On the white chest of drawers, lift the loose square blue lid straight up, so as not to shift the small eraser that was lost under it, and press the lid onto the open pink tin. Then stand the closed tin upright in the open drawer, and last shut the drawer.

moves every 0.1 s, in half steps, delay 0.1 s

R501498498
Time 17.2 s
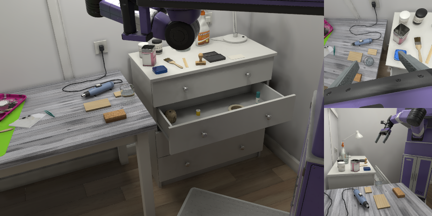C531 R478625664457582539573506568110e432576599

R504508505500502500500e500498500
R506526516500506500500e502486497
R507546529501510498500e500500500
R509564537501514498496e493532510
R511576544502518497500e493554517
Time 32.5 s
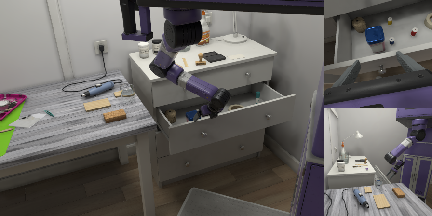C531 R546747630477576561593500536100e494664632

R502556494
R501536498502500501500
R500516500
R500504500
hold
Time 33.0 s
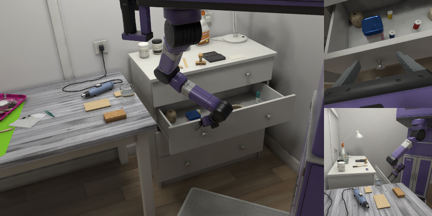C531 R547758629476573564593500536100e499671627

R500498500
R499498502
R495498514
R489498527
R484498538
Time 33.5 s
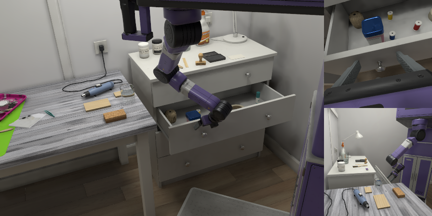C531 R546758631476573563593500536100e498670628

R477498555502500501500
R469498574
R466498586
R464498592
R463498593
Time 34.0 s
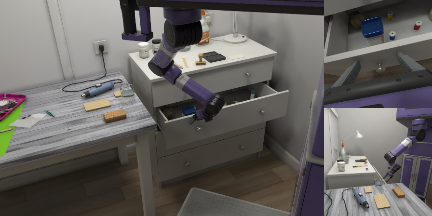C531 R539758650476574563594500535100e490661634

R462496595e475454526
R463496593e468466512
R462496592e457484492
R463496586e452498477
R468496575e465500481
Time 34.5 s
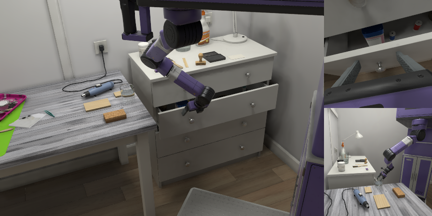C531 R531758671476574563594500535099e483654637

R476496561e476502486
R482496544e480508484
R486496534e486506488
R488496528
R489496527
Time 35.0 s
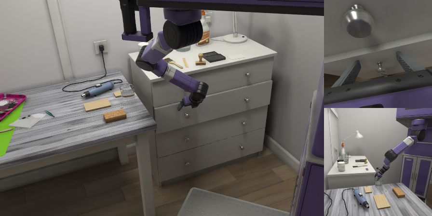C531 R526758685476574563594500535100e476655633

R494496515
hold
R499498502
hold
R501496498
R507488483
R515478460
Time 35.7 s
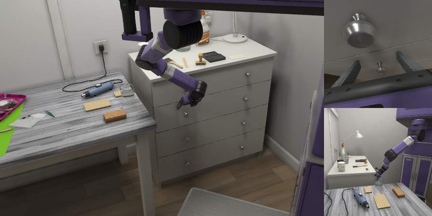C531 R525757686476573564594500535100e476654633

R523470438
R528464430
R526468440
R516478458
R507488478
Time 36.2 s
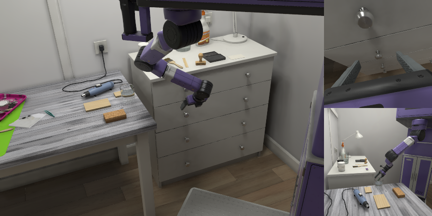C531 R531750672476573564594500535100e475655631

hold
R501498498
hold
hold
hold
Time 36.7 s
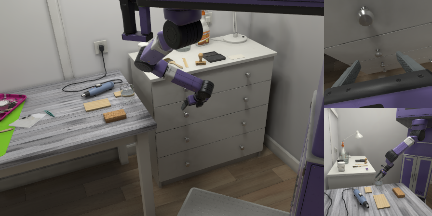C531 R531749670476573564594500535100e475656631

hold
hold
hold
hold
hold
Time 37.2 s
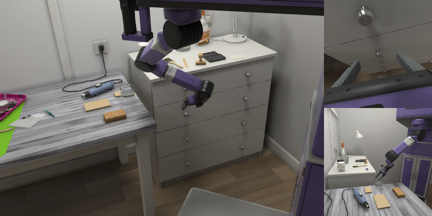C531 R531749670476573564594500535100e475656631

done
